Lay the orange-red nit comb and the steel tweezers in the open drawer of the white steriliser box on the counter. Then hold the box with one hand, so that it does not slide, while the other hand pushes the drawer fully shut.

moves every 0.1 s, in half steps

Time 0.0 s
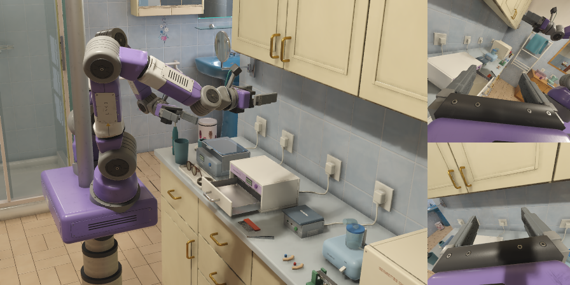C520 R540606647574507567567500426094e431570589 L477655728571507430434472430094e405586746

hold
R500510502498496500500
R499524502496492501496
R499544504490486502500
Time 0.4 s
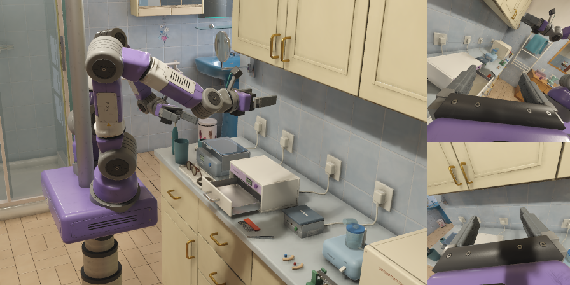C520 R539609647571509570570499429090e432570589 L477655728571507430434472430094e405586746

R500568508486478503500
R498584511484472502500
R498590511482468502495
R498592511481468505500
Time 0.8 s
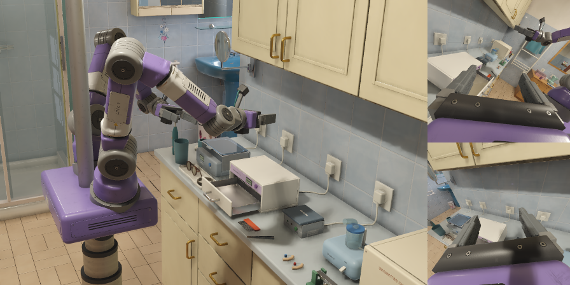C520 R539627649555520581584492446085e445571590 L477655728571507430434472430094e405586746

R496592511481468505497
R496592509482468504500
R496592509482468504497
R496592507482470502500
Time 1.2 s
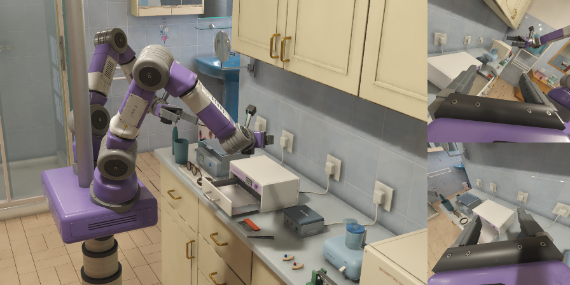C520 R538645651536531588593489465079e463576592 L477655728571507430434472430094e405586746

R496592507480470503497
R496592507481468505500
R497590507482468504500
R497592505482470502500
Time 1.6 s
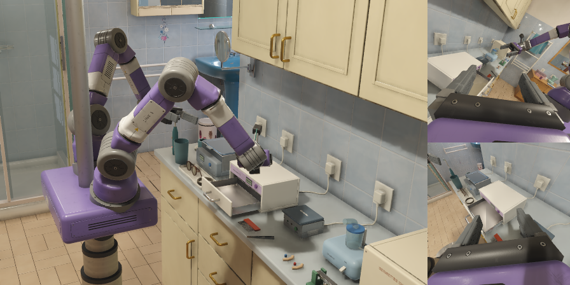C520 R537667653512545588599489493076e479584594 L477655728571507430434472430094e405586746

R495592505480470503497
R495590505480470503500
R497590505481470505500
R497590503482468504500
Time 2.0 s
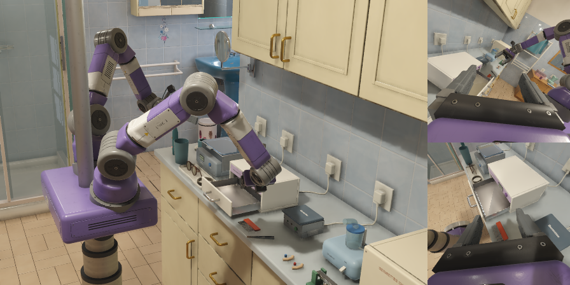C520 R536687654490558581598492517073e492595600 L477655728571507430434472430094e405586746

R497590503482468502500
R499588502482470502500
R499586502482472502500
R498570500484478502500
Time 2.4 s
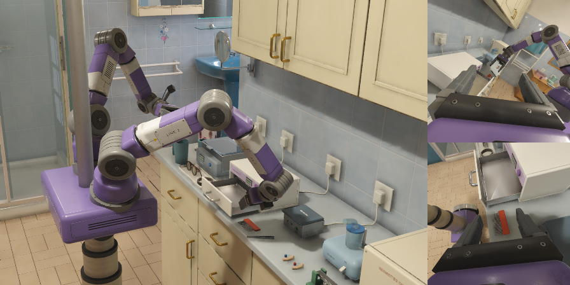C520 R536706654472567569592498539073e503608607 L477655728571507430434472430094e405586746

R498546500490484502500
R498524500494492501500
R498512500496496499500
R500504500
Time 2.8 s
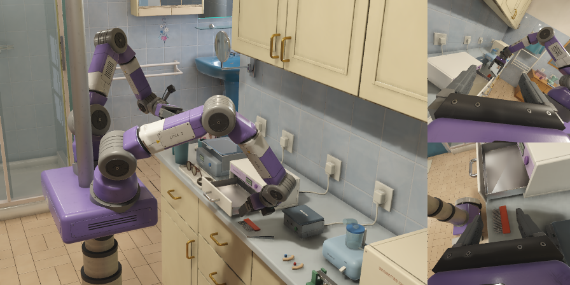C520 R536711654468570564589500545073e506613611 L477655728571507430434472430094e405586746

hold
hold
R497510505
R494522510
R491534514
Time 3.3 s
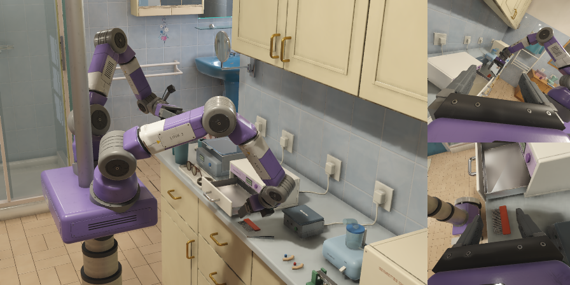C520 R535713655468570564589500545073e506614612 L477655728571507430434472430094e405586746

R490540517
R491540514
R494536510
R497528505
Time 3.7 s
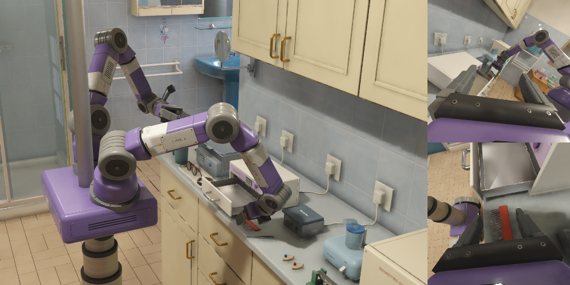C520 R533721658468570564589500545073e509620613 L477655728571507430434472430094e405586746

R500520502
R500512500
hold
hold
R500500500500500500470
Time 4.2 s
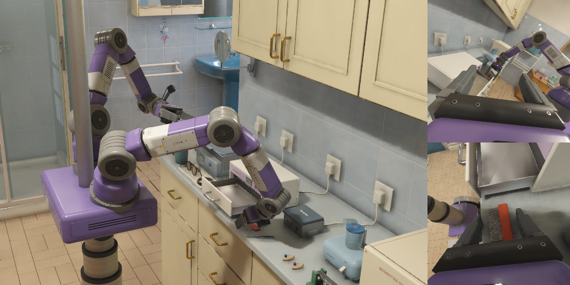C520 R533724658468570564589500545073e509622613 L477655728571507430434472430094e405586746

hold
hold
hold
hold
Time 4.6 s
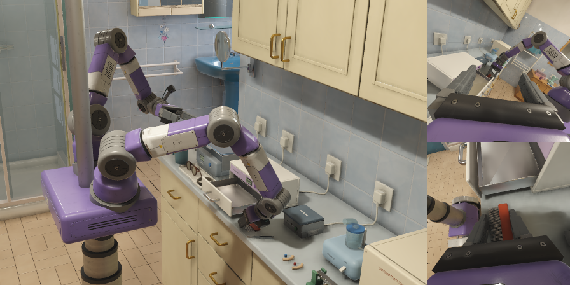C520 R533724658468570564589500545046e509622613 L477655728571507430434472430094e405586746

hold
hold
hold
R512490497
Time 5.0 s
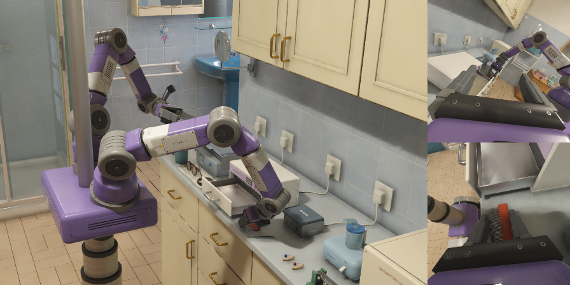C520 R533724658468570564589500545046e509622613 L477655728571507430434472430094e405586746

R528478496498502500500
R540464497495508503500
R542456502489516505500
R525458511487524505500
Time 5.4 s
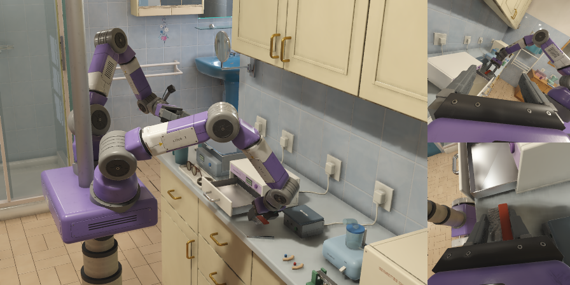C520 R541716658472573563593504537046e508619615 L477655728571507430434472430094e405586746

R507464519487530505500
R493470522484534504500
R489472523484536504500
R485474524484534502500
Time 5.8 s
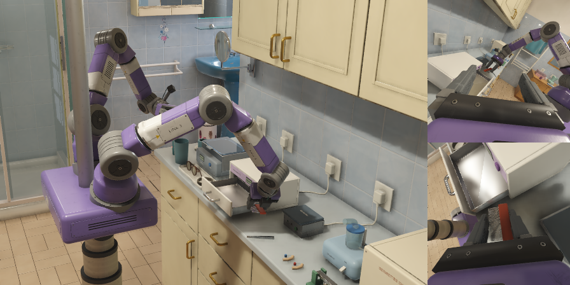C520 R540710663485579560599510512046e503607618 L477655728571507430434472430094e405586746

R485476524484534502500
R485474524486534501500
R483474525485534499500
R483474525485534499500
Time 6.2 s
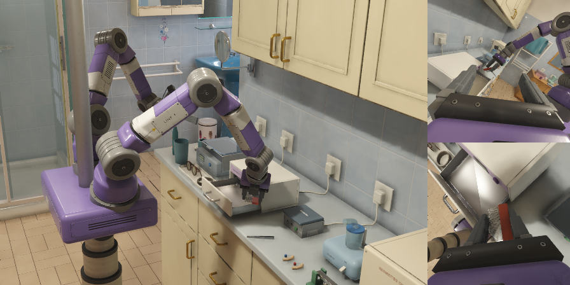C520 R536704668500585553598510485046e495596622 L477655728571507430434472430094e405586746

R481472525485536497500
R480472527487536497500
R476474530488534495500
R475476533490534492500
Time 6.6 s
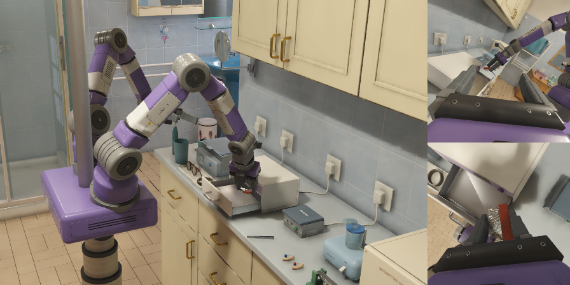C520 R532698674515589543591504459046e485587628 L477655728571507430434472430094e405586746

R474478537494536491500
R469486542497536488500
R466498547499534488500
R470504548503532487500e527516477
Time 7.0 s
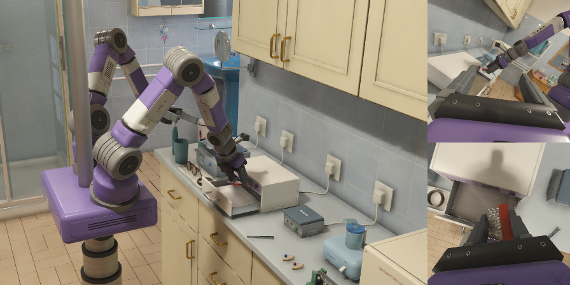C520 R525696684533588535577496436046e480583630 L477655728571507430434472430094e405586746

R477504551507530486500e536526487
R481504558511528485500
R478506565515530484500
R479508569519530483500
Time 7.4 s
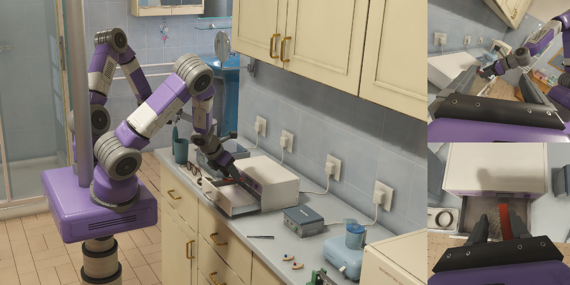C520 R520698696550580533560495420046e486589632 L477655728571507430434472430094e405586746

R481508566519530485500
R484508555514526490500
R487506540509520494500
R493504524505512497500
